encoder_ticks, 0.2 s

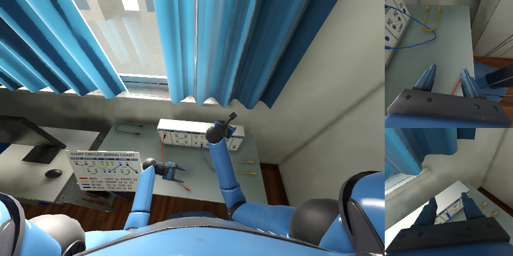R joints -17 6 122 -43 -90 -138, 551 -228 366, 64 -52 -57, -64 -77 -1, 60. L joints -2 -7 94 47 -89 74, 377 43 113, -5 -73 -68, -97 21 -15, 60. Torso joints 801. Base. Camera 105 -4 940, 61 -3 -79, -5 -100 0
1849,2112,3440,1554,1027,476,60,2027,1971,3113,2583,1030,2894,60,801,0,0,2048

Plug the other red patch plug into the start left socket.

1849,2112,3439,1554,1027,476,60,2034,2015,3047,2575,953,2826,60,801,0,0,2048
